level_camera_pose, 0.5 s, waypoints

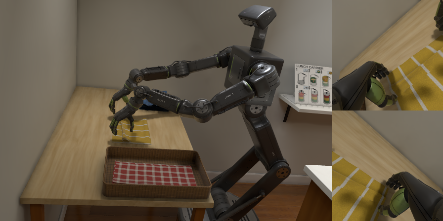R -171 665 1542, 17 99 3, -98 17 -12, 61, tips 15 9 124, 21 84 125, 4 85 125, -12 85 122, -28 87 109. L -124 665 1307, 16 99 1, 98 -16 13, 61, tips 15 -9 124, 21 -84 125, 4 -85 126, -12 -85 122, -28 -87 109. Base. Camera 722, 5 38 93, 99 -13 0
R457666635517599503402517488061t500500500i500500500m500500500r500500500l500500500 L469666577516599501598484513061t500500500i500500500m500500500r500500500l500500500 B500500500

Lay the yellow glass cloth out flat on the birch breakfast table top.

R461666633470595487412468465061i500500499m500500499 L473666582467594506593533487061
